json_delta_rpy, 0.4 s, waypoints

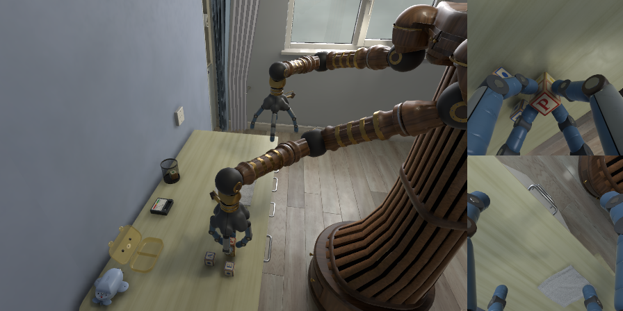R 585 -220 939, 0 0 -100, 0 100 0, 195, tips 0 -110 179, 109 0 179, 0 109 179, -109 0 179. L 682 394 801, 0 0 -100, -1 -100 0, 34, tips 0 27 179, 28 0 179, 0 -26 179, -26 0 179. Camera 543 968 1588, 17 -80 -57, -98 -20 -2

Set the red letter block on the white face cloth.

{"right": {"rotation": {"roll": -0.1, "pitch": 0.0, "yaw": 0.0}, "index": {"index_x": -0.1, "index_y": 0.0, "index_z": 0.0}, "ring": {"ring_x": 0.1, "ring_y": 0.0, "ring_z": 0.0}}, "left": {"position": {"x": 0.0, "y": 0.0, "z": 0.1}, "grip": 0.08, "thumb": {"thumb_x": 0.0, "thumb_y": -6.8, "thumb_z": -2.4}, "index": {"index_x": -8.6, "index_y": 0.0, "index_z": -2.9}, "middle": {"middle_x": 0.0, "middle_y": 9.8, "middle_z": -3.8}, "ring": {"ring_x": 10.0, "ring_y": 0.0, "ring_z": -3.8}}}
